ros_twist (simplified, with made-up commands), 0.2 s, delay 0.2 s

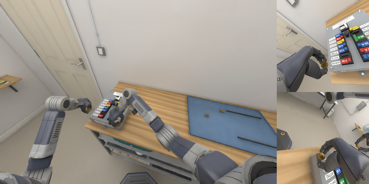R 441 119 83, 0 0 -100, -49 87 0, 31, tips 14 24 124, 24 70 125, 6 70 125, -10 42 57, -22 41 52. L 516 325 143, 0 0 -100, -100 1 0, 17, tips 14 -31 124, 24 -63 125, 6 -63 125, -10 -43 56, -22 -42 51. Base. Head -3 43. Camera 117 -2 671, 73 -4 -68, -5 -100 0

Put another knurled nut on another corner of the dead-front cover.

right_twist: {linear: {x: -0.012, y: 0.019, z: 0.001}, angular: {x: 0.00, y: 0.00, z: 0.00}}
right_gripper: {position: 0.035}
right_thumb: {thumb_x: 0.000, thumb_y: 0.000, thumb_z: 0.000}
right_index: {index_x: 0.000, index_y: 0.000, index_z: 0.000}
right_middle: {middle_x: 0.000, middle_y: 0.000, middle_z: 0.000}
right_ring: {ring_x: 0.000, ring_y: 0.000, ring_z: 0.000}
right_little: {little_x: 0.000, little_y: 0.000, little_z: 0.000}
left_twist: {linear: {x: 0.000, y: 0.000, z: 0.000}, angular: {x: 0.00, y: 0.00, z: 0.00}}
left_gripper: {position: 0.003}
left_thumb: {thumb_x: 0.000, thumb_y: 0.000, thumb_z: 0.000}
left_index: {index_x: 0.000, index_y: 0.000, index_z: 0.000}
left_middle: {middle_x: 0.000, middle_y: 0.000, middle_z: 0.000}
left_ring: {ring_x: 0.000, ring_y: 0.000, ring_z: 0.000}
left_little: {little_x: 0.000, little_y: 0.000, little_z: 0.000}
cmd_vel: {linear: {x: 0.000, y: 0.000}, angular: {z: 0.00}}
head: {pan: 0.00, tilt: 0.00}
